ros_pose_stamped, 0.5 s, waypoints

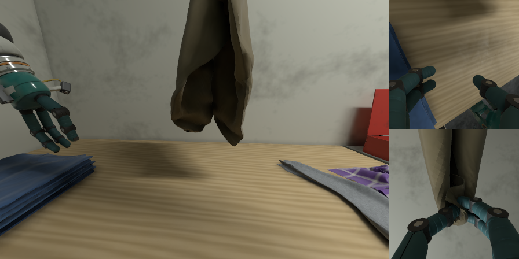R 551 -15 1417, 92 7 -40, -8 100 0, 0, tips 0 2 143, 12 13 148, -12 18 144. L 472 326 983, 4 -44 -89, -31 -86 41, 56, tips 0 37 145, 12 -36 147, -12 -36 147. Base. Head 5 15. Camera 201 8 1086, 96 8 -26, 9 -100 0
right_pose: {position: {x: 0.5513, y: -0.0147, z: 1.4169}, orientation: {x: -0.032, y: 0.835, z: 0.019, w: 0.549}}
right_gripper: {position: 0.0000}
right_thumb: {thumb_x: 0.0000, thumb_y: 0.0021, thumb_z: 0.1429}
right_index: {index_x: 0.0115, index_y: 0.0125, index_z: 0.1480}
right_middle: {middle_x: -0.0115, middle_y: 0.0182, middle_z: 0.1443}
left_pose: {position: {x: 0.4719, y: 0.3256, z: 0.9826}, orientation: {x: 0.962, y: -0.146, z: 0.053, w: 0.223}}
left_gripper: {position: 0.0559}
left_thumb: {thumb_x: 0.0000, thumb_y: 0.0371, thumb_z: 0.1451}
left_index: {index_x: 0.0115, index_y: -0.0360, index_z: 0.1471}
left_middle: {middle_x: -0.0115, middle_y: -0.0357, middle_z: 0.1468}
base: {forward: 0.0000, left: 0.0000, turn_left: 0.000}
head: {pan: 0.087, tilt: 0.263}

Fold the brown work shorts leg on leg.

right_pose: {position: {x: 0.5596, y: -0.0173, z: 1.4487}, orientation: {x: -0.040, y: 0.820, z: 0.023, w: 0.571}}
right_thumb: {thumb_x: 0.0000, thumb_y: 0.0275, thumb_z: 0.1240}
right_index: {index_x: 0.0115, index_y: -0.0172, index_z: 0.1319}
right_middle: {middle_x: -0.0115, middle_y: 0.0030, middle_z: 0.1378}
left_pose: {position: {x: 0.4721, y: 0.3248, z: 0.9827}, orientation: {x: 0.962, y: -0.146, z: 0.052, w: 0.223}}
left_thumb: {thumb_x: 0.0000, thumb_y: 0.0377, thumb_z: 0.1451}
left_index: {index_x: 0.0115, index_y: -0.0362, index_z: 0.1471}
left_middle: {middle_x: -0.0115, middle_y: -0.0354, middle_z: 0.1471}
base: {forward: 0.0000, left: 0.0004, turn_left: 0.000}
head: {pan: 0.088, tilt: 0.265}
